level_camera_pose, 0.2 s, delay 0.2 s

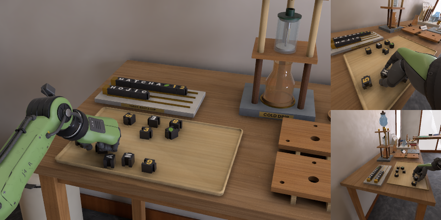R -155 572 855, -14 87 48, 96 0 28, 25, tips 15 19 124, 15 75 126, 6 43 74, -10 40 66. Base. Camera 596, 0 49 87, 100 0 0
R461643464486587548596500528025t500500500i500500500m500500500r500500500 B500500500

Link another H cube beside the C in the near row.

R461643463486587548596500528017t500504500i500494500
